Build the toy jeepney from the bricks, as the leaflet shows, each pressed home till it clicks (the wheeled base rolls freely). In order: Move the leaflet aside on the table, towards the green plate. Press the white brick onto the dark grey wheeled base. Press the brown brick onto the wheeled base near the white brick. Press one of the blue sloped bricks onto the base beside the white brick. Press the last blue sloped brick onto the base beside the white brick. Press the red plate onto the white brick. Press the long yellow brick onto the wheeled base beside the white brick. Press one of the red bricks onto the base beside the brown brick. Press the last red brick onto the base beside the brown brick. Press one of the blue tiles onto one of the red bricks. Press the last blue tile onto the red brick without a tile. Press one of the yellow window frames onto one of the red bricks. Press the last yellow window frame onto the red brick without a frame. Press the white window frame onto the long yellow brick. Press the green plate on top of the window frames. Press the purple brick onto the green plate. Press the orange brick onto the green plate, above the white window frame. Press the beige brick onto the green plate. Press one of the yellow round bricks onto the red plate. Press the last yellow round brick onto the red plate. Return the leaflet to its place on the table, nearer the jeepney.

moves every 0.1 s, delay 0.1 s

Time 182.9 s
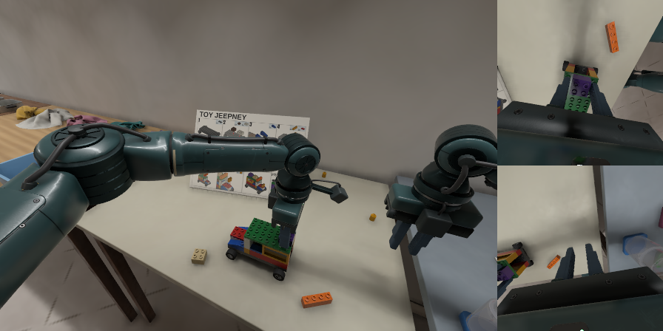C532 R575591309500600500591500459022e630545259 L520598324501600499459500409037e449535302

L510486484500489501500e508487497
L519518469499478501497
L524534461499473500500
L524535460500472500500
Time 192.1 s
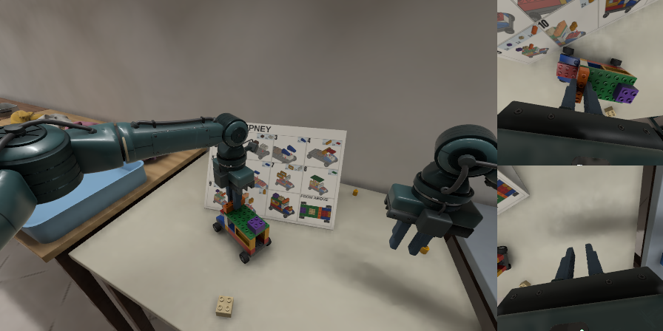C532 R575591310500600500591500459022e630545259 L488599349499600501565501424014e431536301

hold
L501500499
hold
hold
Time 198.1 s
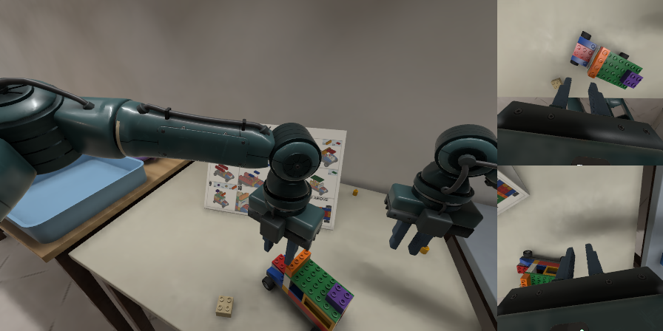C532 R575591310500600500591500459022e630545259 L507590305500600501584501446042e434523299

L453520487499479500500
L455524488499479500500
L460529489500479500500e467508492
L473538492500481500500e481514497
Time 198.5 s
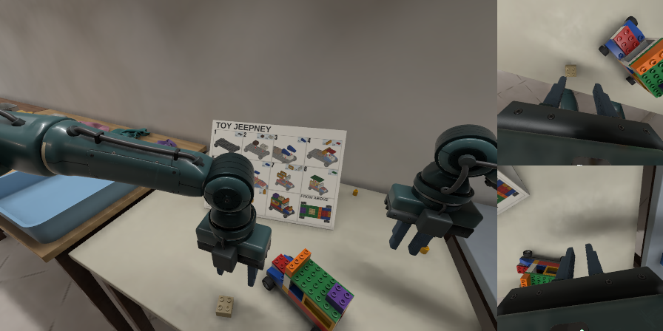C532 R575591310500600500591500459022e630545259 L489601299500600500597500474050e417526296

L486542496499484500500e493518502
L495529498499491500500
L499511500500497500500
hold
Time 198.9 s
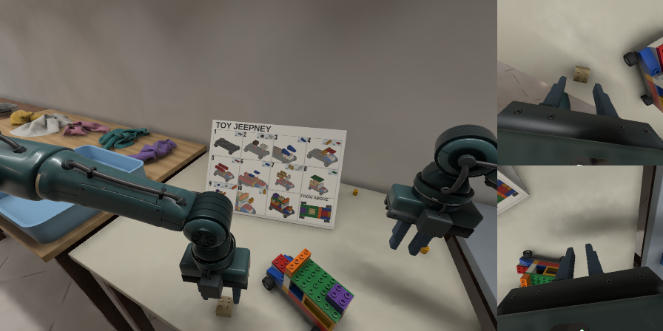C532 R575591310500600500591500459022e630545259 L485613298500600500599500489050e415531296

hold
L502510501
L503521501500499500500
L502526501
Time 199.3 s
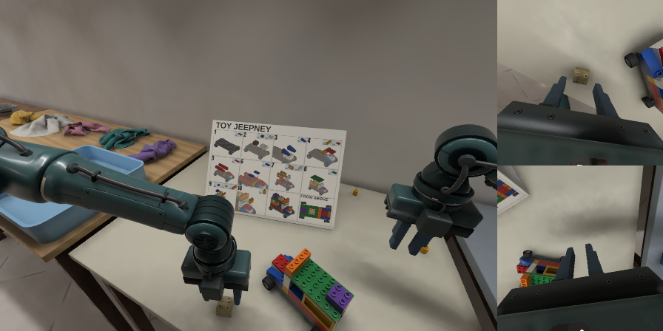C532 R575591310500600500591500459022e630545259 L486617298500600500599500489050e416534297

L501524501
L500516500
L500508500
hold
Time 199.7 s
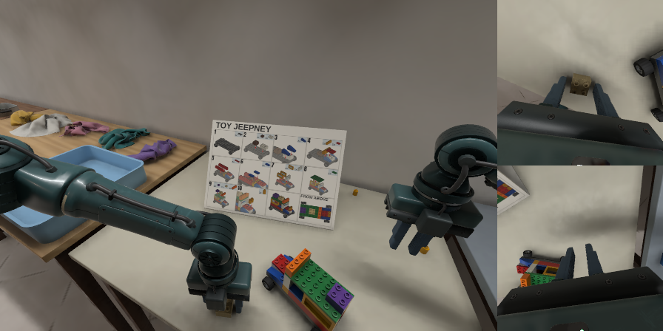C532 R575591310500600500591500459022e630545259 L486624298500600500599500490050e417539299

L500501500
L500500500500500500460
L500500500500500500460
L500500500500500500460
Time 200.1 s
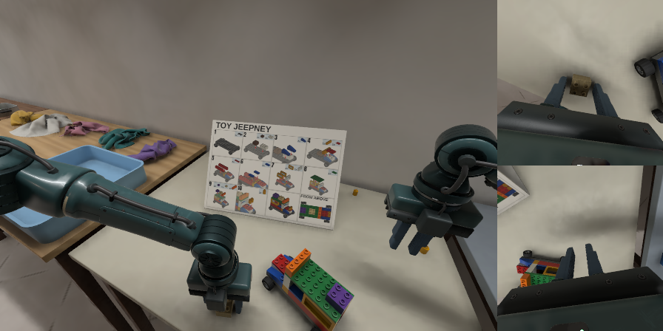C532 R575591310500600500591500459022e630545259 L486624299500600500599500490040e417539299

L500500500500500500460
hold
hold
hold
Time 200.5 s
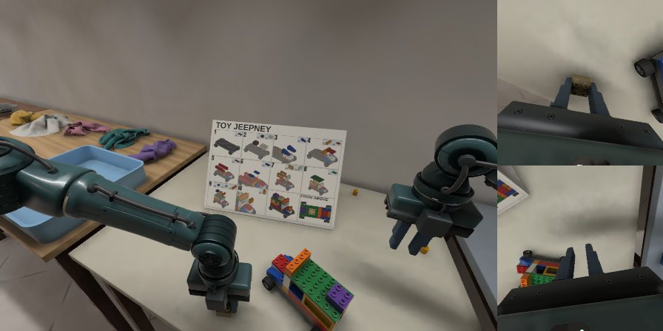C532 R575591310500600500591500459022e630545259 L486624299500600500599500490030e417539299

hold
L500479500500505500500
L501458500500511500500e495473494
L506449500500514500500
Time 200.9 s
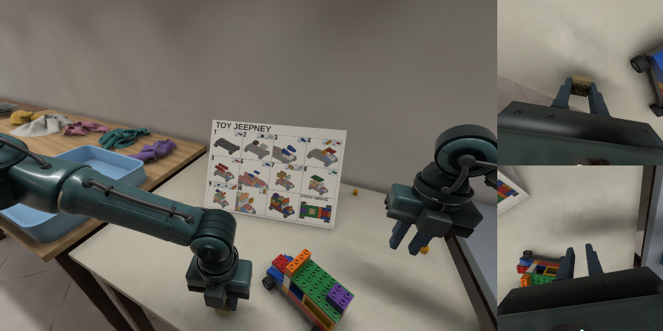C532 R575591310500600500591500459022e630545259 L486616299500600500598500482030e416533297

L513452500500515500500
L524458501500515500500
L533464502500515500500
L540470502500516500500
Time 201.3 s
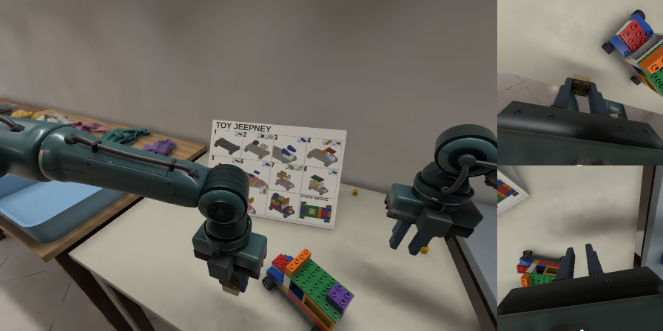C532 R575591310500600500591500459022e630544259 L495597299500600500592500461030e422525297

L544475503500516500500e541490505
L547478503500515500500e545491503
L548481503501515500500
L549486502501515499500
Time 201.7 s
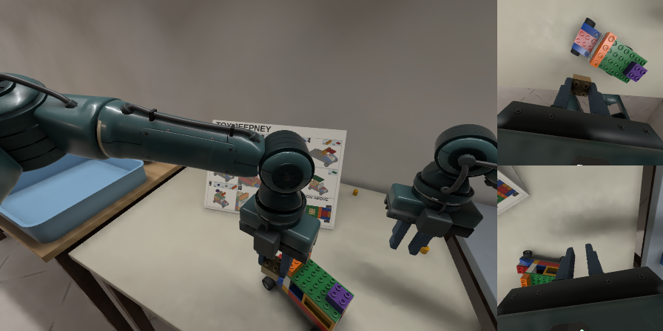C532 R575591310500600500591499459022e630544259 L515587300500600500581500441030e441522299

L547494502500515499500
L535514502500514499500
L520531502500512499500
L508526501e509512502
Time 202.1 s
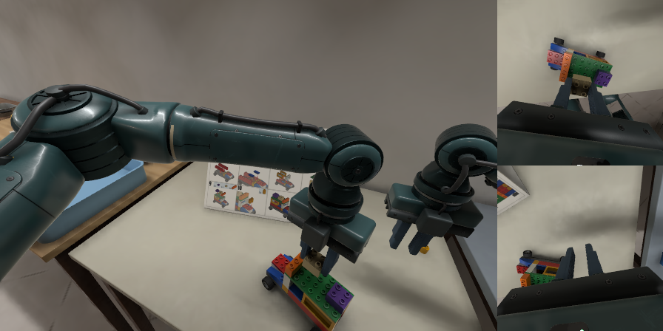C532 R575591310500600500591500459022e630544259 L530592301500600499567499426030e455527299

L502510500500502500500
hold
hold
hold
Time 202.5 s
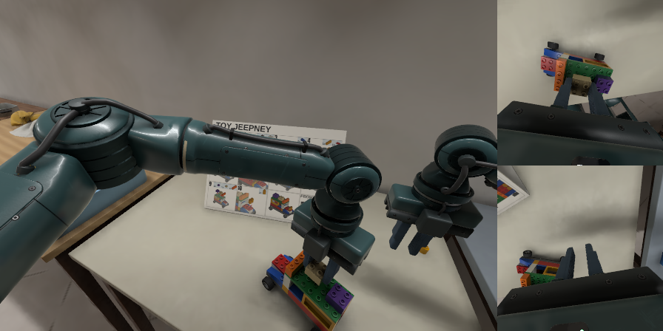C532 R575591310500600500591500459022e630545259 L530594301500600499566499425030e456528299

hold
L500507500
L501513501500500501500
L501512500
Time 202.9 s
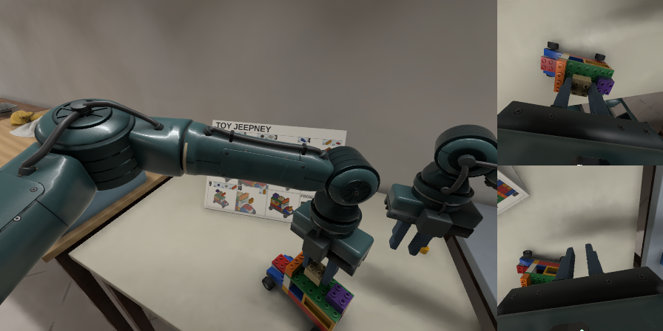C532 R575591310500600500591500459022e630545259 L530597301500600499566500425030e457529300

L501505500
L500502500
hold
hold
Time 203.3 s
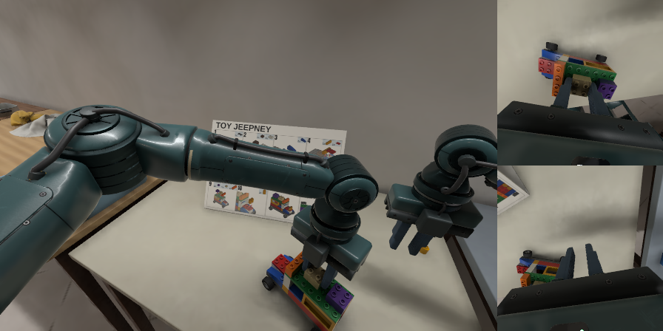C532 R575591310500600500591500459022e630545259 L531599301500600499566500425030e457530300

hold
hold
L500501500
L500502500
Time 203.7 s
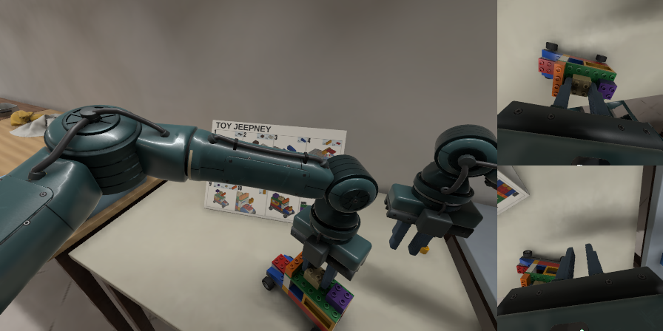C532 R575591310500600500591500459022e630545259 L531599301500600499566500425030e457530300

L500505499
L500509499
L499515500
L499516501
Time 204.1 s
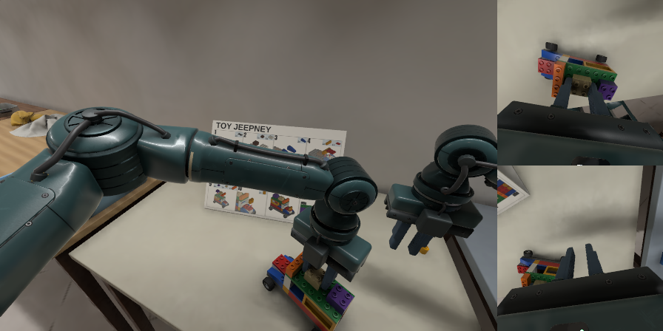C532 R575591310500600500591500459022e630545260 L531601302500600499566500425031e458532300

hold
L499506500
L499501500
L499500500
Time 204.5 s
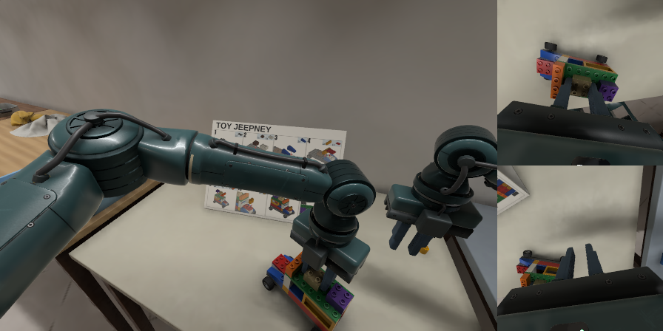C532 R575591309500600500591500459022e630545259 L530600301500600499566500425030e457531300

hold
hold
hold
L500499500500500500510
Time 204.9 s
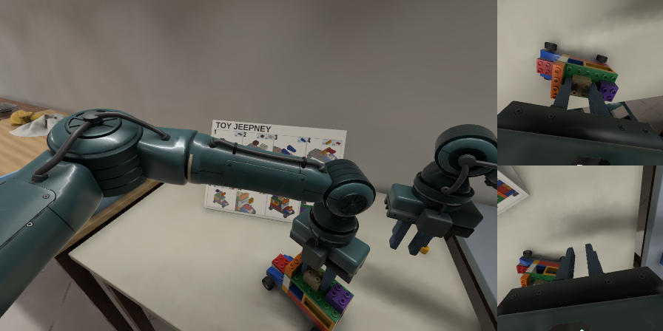C532 R575591310500600500591500459022e630545259 L530600301500600499566500425030e457531300

L500499500500500500507
hold
L500500500
hold
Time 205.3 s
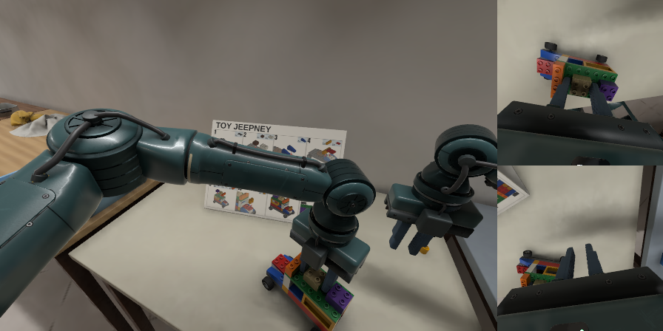C532 R575591310500600500591500459022e630545259 L530600301500600499566500425037e457531300

hold
R517508509500506500513 L500482500
R534517518500512500500 L496467500e494482497
R542521522500516500500 L477473500e476481499
